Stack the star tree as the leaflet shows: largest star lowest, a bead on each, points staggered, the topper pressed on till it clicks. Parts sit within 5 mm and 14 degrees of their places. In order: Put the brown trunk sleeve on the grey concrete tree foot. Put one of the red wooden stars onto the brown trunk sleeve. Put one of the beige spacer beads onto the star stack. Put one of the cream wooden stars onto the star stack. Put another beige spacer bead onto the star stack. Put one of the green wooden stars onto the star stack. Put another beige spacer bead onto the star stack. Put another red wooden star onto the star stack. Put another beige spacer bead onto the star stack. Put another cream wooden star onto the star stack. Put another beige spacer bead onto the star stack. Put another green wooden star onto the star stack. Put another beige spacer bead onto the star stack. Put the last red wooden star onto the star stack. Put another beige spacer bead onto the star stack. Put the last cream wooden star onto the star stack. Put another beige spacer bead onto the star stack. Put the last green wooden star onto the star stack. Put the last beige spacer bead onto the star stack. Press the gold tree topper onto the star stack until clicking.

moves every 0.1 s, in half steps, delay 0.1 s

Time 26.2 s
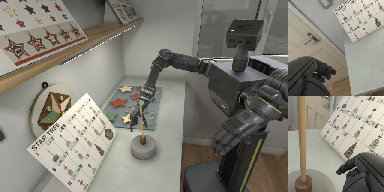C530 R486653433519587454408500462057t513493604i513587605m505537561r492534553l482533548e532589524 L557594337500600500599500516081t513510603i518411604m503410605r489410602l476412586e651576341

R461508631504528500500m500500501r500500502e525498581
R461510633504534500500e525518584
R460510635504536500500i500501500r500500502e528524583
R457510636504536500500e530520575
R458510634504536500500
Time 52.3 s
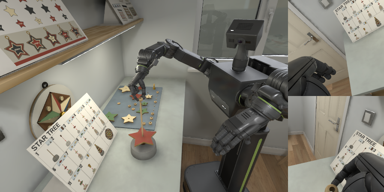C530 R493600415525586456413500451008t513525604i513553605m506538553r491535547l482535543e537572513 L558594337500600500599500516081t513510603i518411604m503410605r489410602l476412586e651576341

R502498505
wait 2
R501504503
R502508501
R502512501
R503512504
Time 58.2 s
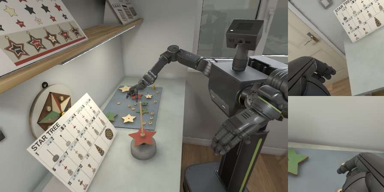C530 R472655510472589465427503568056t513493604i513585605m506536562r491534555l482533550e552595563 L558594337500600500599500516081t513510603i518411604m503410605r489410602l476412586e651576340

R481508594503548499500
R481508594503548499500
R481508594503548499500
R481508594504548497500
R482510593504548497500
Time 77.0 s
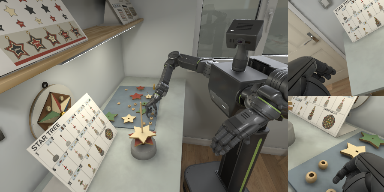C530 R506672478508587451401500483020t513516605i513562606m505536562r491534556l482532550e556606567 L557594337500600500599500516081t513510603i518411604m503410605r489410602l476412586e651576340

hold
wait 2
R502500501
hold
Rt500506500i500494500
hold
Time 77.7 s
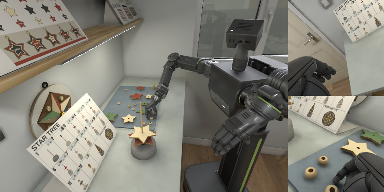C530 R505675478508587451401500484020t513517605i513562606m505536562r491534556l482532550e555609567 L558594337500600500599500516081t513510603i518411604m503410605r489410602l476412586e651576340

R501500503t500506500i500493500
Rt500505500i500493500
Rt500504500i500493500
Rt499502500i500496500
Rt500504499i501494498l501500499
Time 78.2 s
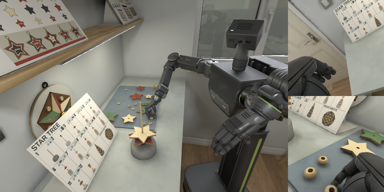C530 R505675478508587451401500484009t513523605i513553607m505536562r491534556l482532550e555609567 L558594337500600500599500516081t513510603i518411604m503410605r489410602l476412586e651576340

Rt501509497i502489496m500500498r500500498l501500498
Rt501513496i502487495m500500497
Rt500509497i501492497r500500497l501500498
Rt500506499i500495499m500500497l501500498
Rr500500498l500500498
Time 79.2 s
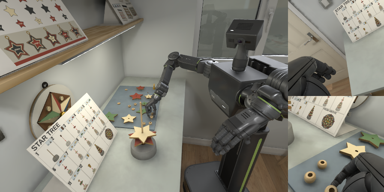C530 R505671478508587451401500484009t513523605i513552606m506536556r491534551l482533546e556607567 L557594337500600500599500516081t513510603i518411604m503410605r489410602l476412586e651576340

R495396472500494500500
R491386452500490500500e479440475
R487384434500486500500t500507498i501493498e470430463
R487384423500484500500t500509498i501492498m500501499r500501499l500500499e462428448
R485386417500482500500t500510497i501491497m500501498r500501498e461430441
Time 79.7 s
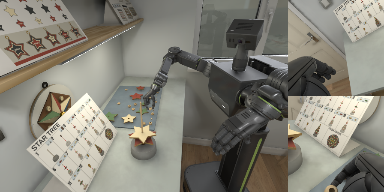C530 R503646468511587452403500477009t513523605i513552606m506537556r492535550l482534545e552593562 L558594337500600500599500516081t513510603i518411604m503410605r489410602l476412586e651576340

R484386416498482499500t501511497i502490497l500501498e464432435
R484386416497484501500t501512496i502488496m500500498r500501498e466438432
R484386415499484502500
R484384415499484502500t501511497i501489497
R484384415500482500500t502512497i502488496
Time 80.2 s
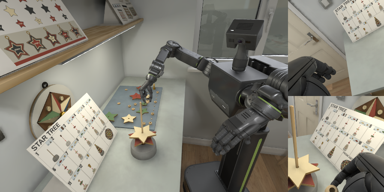C530 R500625451517587453406500466008t513524604i513552605m506537554r492536547l482535543e546582551 L558594337500600500599500516081t513510603i518411604m503410605r489410602l476412586e651576340

R486386416498482499500t501510498i502490497m500501499
R486388416497482501500t501511497i502488496
R484392415497484501500t501512497
R484404416499486502500
R486420420499490502500
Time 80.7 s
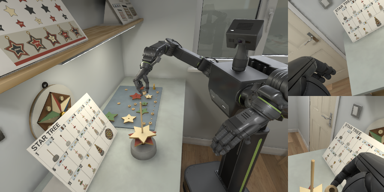C530 R496599431523587456412500453009t513524604i513552605m506538553r492536547l482535543e539573529 L558594337500600500599500516081t513510603i518411604m503410605r489410602l476412586e651576340

R488442425497494501500
R488468433e492488421
R491496445
R493522458499500502500
R495538475
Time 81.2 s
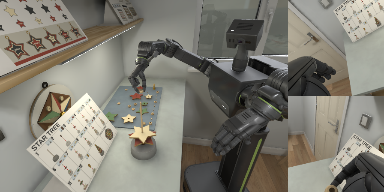C530 R493592418525587457413500451009t513524604i513552605m506538553r492536547l482535543e537571515 L558594337500600500599500516081t513510603i518411604m503410605r489410602l476412586e651576340

R499544488t501508498i501492498
R501534498t501505499i501495499m500499501
Rm500499502r500499501l501499501
R503508504t500505499i501494498m500499502r500499502l501499502
Rm500500502
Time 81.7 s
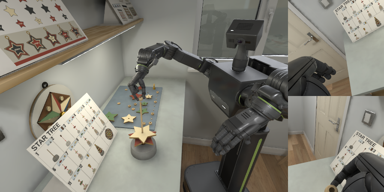C530 R493599415524587456413500451009t513524605i513553606m506537554r492536548l482535544e536574513 L558594337500600500599500516081t513510603i518411604m503410605r489410602l476412586e651576340

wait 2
R501498503
hold
R502500501501500498500
R500504500505500496500
R500508500505500496500
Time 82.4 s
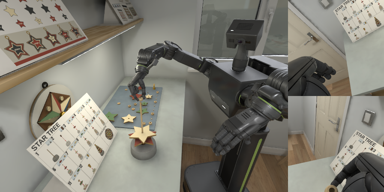C530 R493600415525587457413500451009t513523605i513552605m506537555r492535549l482534545e535574512 L558594337500600500599500516081t513510603i518411604m503410605r489410602l476412586e651576340

R499512502504500497500
R501512503
R503512504
R503518504
R503528504
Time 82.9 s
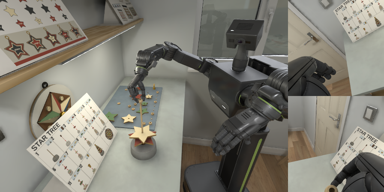C530 R492602415526587459413503451009t513523605i513552605m506537555r492535549l482534545e535575512 L558594337500600500599500516081t513510603i518411604m503410605r489410602l476412586e651576340

R501544503
R502562501
R501584503
R503606504e486534504
R503618504
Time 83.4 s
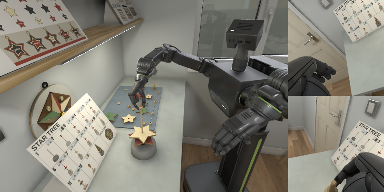C530 R492613415526587459413503451009t513523605i513552605m506537555r492535549l482534545e533579513 L558594337500600500599500516081t513510603i518411604m503410605r489410602l476412586e651576340

R503626504
R504618502
R504604502
R504582502
R503562504
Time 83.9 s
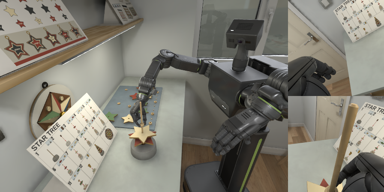C530 R492640415527587459413503451009t513523605i513552605m506537555r492535549l482534545e530590513 L557594337500600500599500516081t513510603i518411604m503410605r489410602l476412586e651576340

R503538504
R503520504
hold
hold
hold
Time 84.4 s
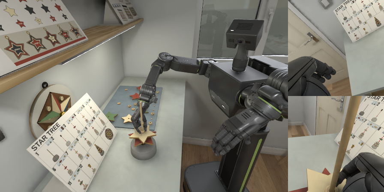C530 R492647415526587459413503451009t513523605i513552605m506537555r492535549l482534545e530592513 L558594337500600500599500516081t513510603i518411604m503410605r489410602l476412586e651576340

Rt500505499i500496499
Rt500502500i500499500
Rt500499500i500501500
R501496503t500499500i500501500
R501482503t500498500i500502500
R499468506t500497500i500502500
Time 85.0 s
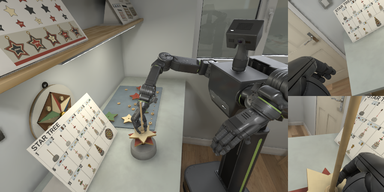C530 R492647415526587459413503451011t513522605i513554606m506537555r492535549l482534545e530592513 L558594337500600500599500516081t513510603i518411604m503410605r489410602l476412586e651576340

R494466515t500495500i500506500m500500501r500500501l500500501
R486472526t500490500i500511500m500499503r500499502
R472482544t500486500i500515500m500499503r500499504
R459492560500504500500t500484500i500517500m500500505r500499504l500500501e501510532
R448504576500512500500t500483500i500517500r500499503l500500501e505504541
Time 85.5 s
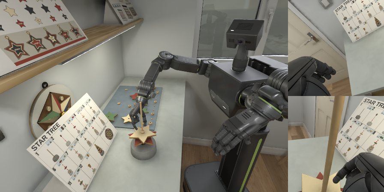C530 R489641420526587459413503451031t513509605i513568606m506536558r492534552l482534546e530592518 L558594337500600500599500516081t513510603i518411604m503410605r489410602l476412586e651576340

R443512585502522501500t500489499r500500502l500500501e507500542
R443518590504532502500t500495499l500500501e509492539
R444522588504540500500l500500501
R444524588506544501500l500500501
R445526586505546503500m499500501l500500501
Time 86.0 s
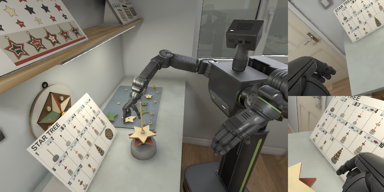C530 R477644435519588456406503466051t513496604i513583606m506537562r492534555l482534547e532591525 L558594337500600500599500516081t513510603i518411604m503410605r489410602l476412586e651576340

R446528584505546503500l501499502
R446528584505548503500
R444528583505548503500l500499501
R444528583505548503500
R445530582505546503500l500500501
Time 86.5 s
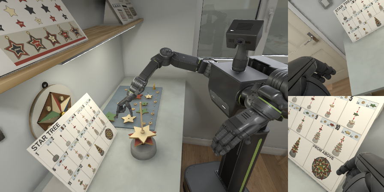C530 R464650453503590455400503500052t513496604i513583606m505537563r492534555l482533549e533589529 L558594337500600500599500516081t513510603i518411604m503410605r489410602l476412586e651576340

R445528582504546502500
R446528584505546503500
R444528583505546503500e493530496
R445530582505540503500
R446530580504532502500
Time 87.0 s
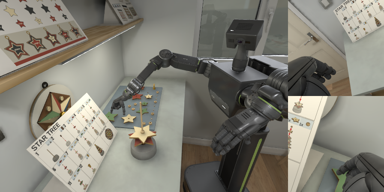C530 R452656470487591460406501533052t513496604i513583606m505537563r492534555l482533550e532593530 L558594337500600500599500516081t513510603i518411604m503410605r489410602l476412586e651576340

R453526570502520501500
R463520557
R477512538
hold
hold
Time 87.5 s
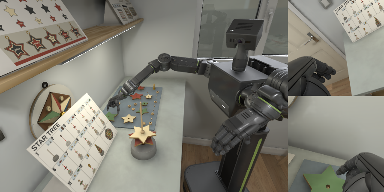C530 R442662484482591463411501546052t513496604i513583606m505537563r492534555l482533550e531599529 L557594337500600500599500516081t513510603i518411604m503410605r489410602l476412586e651576340

hold
hold
R493508505
R484518509
R476530515
R473536517
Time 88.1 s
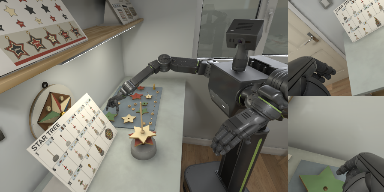C530 R440663485481591464412500547052t513496604i513583606m505537563r492534555l482533550e531600529 L558594337500600500599500516081t513510603i518411604m503410605r489410602l476412586e651576340

R475542516
R483542511
R492538507
R497532505
R501520503
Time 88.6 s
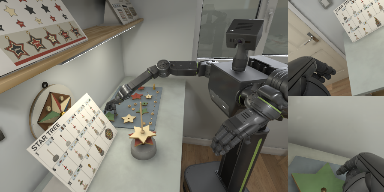C530 R435672488482591464411501546052t513496604i513583606m505537563r492534555l482533550e530608524 L557594337500600500599500516081t513510603i518411604m503410605r489410602l476412586e651576340

hold
hold
hold
Rt500504500i500499499
Rt500506500i500497499
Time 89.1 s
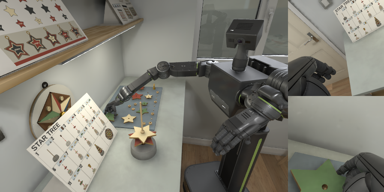C530 R435674488481591464411500547050t513497604i513582606m505537563r492534555l482533550e530610523 L558594337500600500599500516081t513510603i518411604m503410605r489410602l476412586e651576340

Ri500496500
Rt500505500i500495500
Rt500501500i500494500
Rt500504501i500496501
Rt500511501i500491501m501500498r500500499l500500498
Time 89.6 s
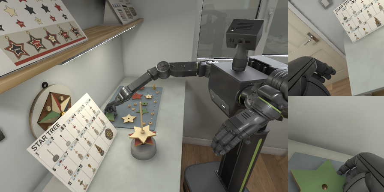C530 R435674488481591464411500547045t513500604i513577605m505537563r492534555l482533550e530610523 L558594337500600500599500516081t513510603i518411604m503410605r489410602l476412586e651576340

Rt501518500i501486501m501500497r500500497
Ri501485500
Rm500500497r500500498l501500498
Rr500500498
R504486502t501516500m500500497r500500498l501500498
R504468502r500500498l500500498
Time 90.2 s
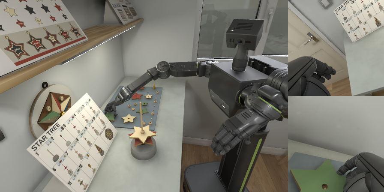C530 R435674488481591464411500547042t513502605i513577606m506537558r492534551l483533547e530610523 L557594337500600500599500516081t513510603i518411604m503410605r489410602l476412586e651576340

R504444502
R504422500500498500500m500500498r500500498l500500498
R507400495500492500500
R509384491500486500500
R515370485500476500500m500500498r499501499l500501499
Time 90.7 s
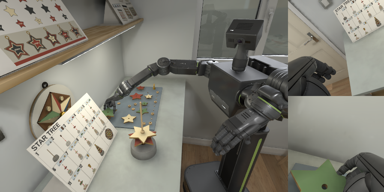C530 R435663488481591464411500545042t513503605i513577605m506537555r492534549l482533545e530603526 L557594337500600500599500516081t513510603i518411604m503410605r489410602l476412586e651576340

R520366479498468499500
R525364470498462499500
R531366464498458499500
R538370455498456499500m500501499r500501499l500501499
R543376448496456500500
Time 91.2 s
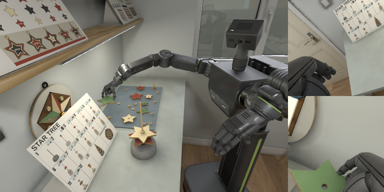C530 R440632481491591460402500522042t513503605i513577605m506537553r491535548l482534544e534590531 L558594337500600500599500516081t513510603i518411604m503410605r489410602l476412586e651576340

R548382440496456500500
R554388433496456500500
R557392426498456499500e504462471
R561398424498456499500e504462463
R564404419498456499500
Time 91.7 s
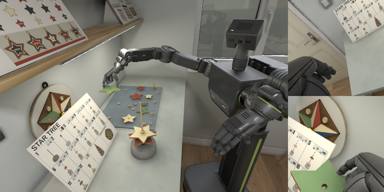C530 R451608467505591458400500490043t513503605i513577605m506538552r491536547l482535543e535582528 L557594337500600500599500516081t513510603i518411604m503410605r489410602l476412586e651576340

R570412412496456498500
R574424408496456498500
R579438404496456498500
R582456398496458498500
R584470393497458501500
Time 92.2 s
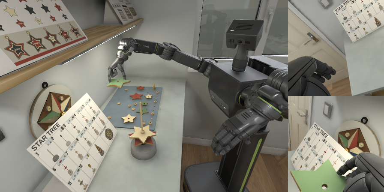C530 R466591448519590460409501459043t513503605i513577605m506538552r491536547l482535543e535577518 L558594337500600500599500516081t513510603i518411604m503410605r489410602l476412586e651576340

R584482393497460501500
R585490396498464499500
R578496406498472499500
R568500419498482499500
R555510436498490499500e502496476
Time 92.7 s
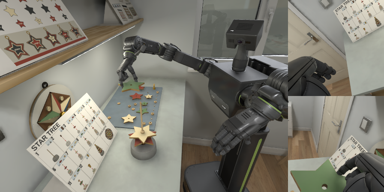C530 R484588426528590466422501437043t513503605i513577605m506538552r491536547l482535543e535576509 L558594337500600500599500516081t513510603i518411604m503410605r489410602l476412586e651576341

R541522454498494499500e501500489
R526540473
R516554488
R506556497
R504548502
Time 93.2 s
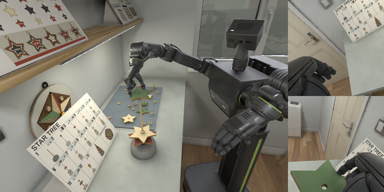C530 R490594417530589466425500434043t513503605i513577605m506538552r491536547l482535543e534577508 L558594337500600500599500516081t513510603i518411604m503410605r489410602l476412586e651576340

R503530504
hold
hold
hold
hold
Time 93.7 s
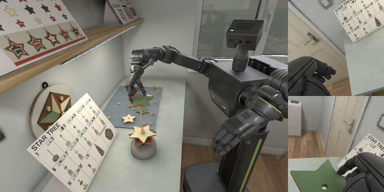C530 R490601417530589466425500434043t513503605i513577605m506538552r491536547l482535543e533580510 L558594337500600500599500516081t513510603i518411604m503410605r489410602l476412586e651576340

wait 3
R503498504
hold
hold
R503500504
R503504504
R503508504
R503510504
R501510503
R501512503
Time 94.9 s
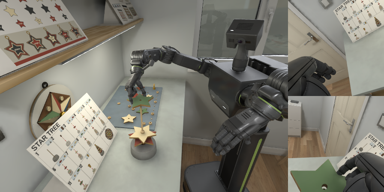C530 R491602417530589466425500434043t513503605i513577605m506538552r491536547l482535543e533580511 L558594337500600500599500516081t513510603i518411604m503410605r489410602l476412586e651576340

R503510504
hold
hold
hold
R501506503
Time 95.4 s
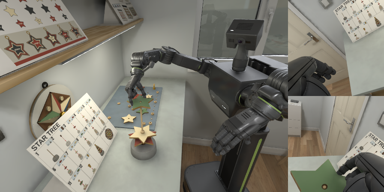C530 R490604417530589466425500434043t513503605i513577605m506538552r491536547l482535543e533581511 L558594337500600500599500516081t513510603i518411604m503410605r489410602l476412586e651576340

R502516501
R502538501
R501560503
R503586504
R501606503
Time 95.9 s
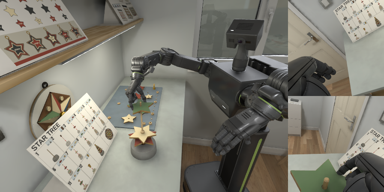C530 R490611417530589466425500434043t513503605i513577605m506538552r491536547l482535543e532584512 L558594337500600500599500516081t513510603i518411604m503410605r489410602l476412586e651576340

R503618504e488548510
R504620502
R504610502
R504594502
R503570504
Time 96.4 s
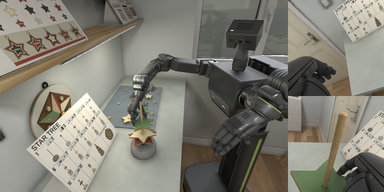C530 R490636417530589466425500434043t513502605i513577605m506538552r491536547l482535543e529594515 L557594337500600500599500516081t513510603i518411604m503410605r489410602l476412586e651576340

R501550503
R501528503
hold
hold
hold
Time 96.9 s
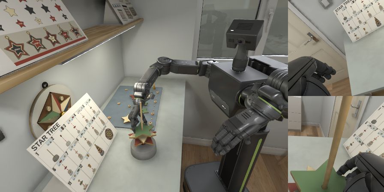C530 R490644417530589466425500434043t513502605i513577605m506538552r491536547l482535543e529599515 L558594337500600500599500516081t513510603i518411604m503410605r489410602l476412586e651576340

hold
Rt501508500i500492500
Rt500501500i500500501
Rt500499500i500501500
Rt500498500i500501500
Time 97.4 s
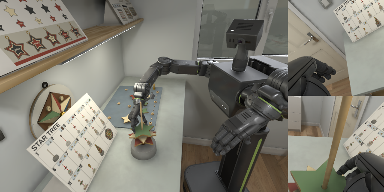C530 R490644417530589466425500434045t513501605i513579606m506538552r491536547l482535543e529599515 L558594337500600500599500516081t513510603i518411604m503410605r489410602l476412586e651576340

R504492502t500498500i500501500
R504484502t500498500i500502500
R503474504t500496500i500504500m500499504r500500502l500498502
R501470503t500496500m500499505r500499503l501498503
R501476503i500502500m500500505r500498504l501499505
